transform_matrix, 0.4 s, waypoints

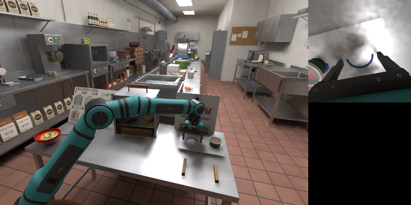R 467 -828 43, 0 0 -100, 22 98 0, 100. Base. Camera -412 -630 634, 93 5 -36, 6 -100 1
matrix: -0.976 0.217 0.000 0.467 0.217 0.976 0.002 -0.828 0.001 0.002 -1.000 0.043; gripper: 0.100
base: 0.000 0.000 0.000

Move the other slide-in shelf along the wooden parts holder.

matrix: -0.976 0.217 0.000 0.467 0.217 0.976 0.001 -0.828 0.000 0.001 -1.000 0.035
